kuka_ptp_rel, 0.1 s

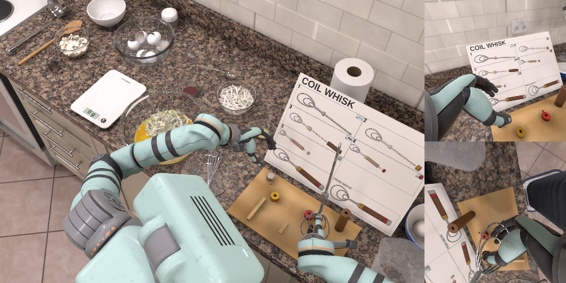R joints 56 50 -77 130 51 -85 -82, 414 -74 113, 87 42 -26, -24 -10 -97, 28, tips 13 16 104, 18 60 104, 3 54 103. L joints 29 43 -23 119 67 -78 87, 477 126 181, 6 -60 -80, -100 -5 -4, 50, tips 13 -8 104, 18 -71 105, 4 -71 106. Torso joints 371. Base. Camera -136 -192 1197, 45 37 -81, 61 -79 -2

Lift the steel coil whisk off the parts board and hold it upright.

R: PTP_REL {A1 -1.18, A2 2.66, A3 -0.23, A4 0.14, A5 -4.16, A6 6.76, A7 -4.79}
R: GRIP(13.7)
L: PTP_REL {A1 0.27, A2 0.40, A3 -0.17, A4 -0.23, A5 1.05, A6 0.09, A7 -1.42}
L: GRIP(50.2)
